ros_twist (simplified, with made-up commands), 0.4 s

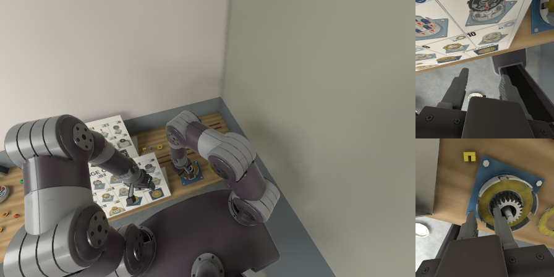R 367 -8 930, 0 0 -100, 50 -87 0, 30. L 307 179 1046, 0 0 -100, -42 -91 0, 54. Base. Camera 10 -24 1755, 54 -20 -82, -34 -94 0

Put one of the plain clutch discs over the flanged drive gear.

right_twist: {linear: {x: 0.004, y: -0.002, z: 0.041}, angular: {x: 0.00, y: 0.00, z: 0.00}}
right_gripper: {position: 0.030}
left_twist: {linear: {x: 0.000, y: 0.000, z: 0.000}, angular: {x: 0.00, y: 0.00, z: 0.00}}
left_gripper: {position: 0.054}
cmd_vel: {linear: {x: 0.000, y: 0.000}, angular: {z: 0.000}}
